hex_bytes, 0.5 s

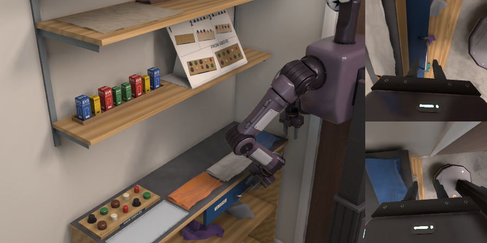R 533 1061 1924, 8 99 9, 77 0 -64, 43. L 306 1182 1665, -40 85 34, 64 53 -55, 34. Base. Camera 1966, -1 45 89, 100 1 0

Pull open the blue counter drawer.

8008008008008008009B07FD80D872800800800B07800800800
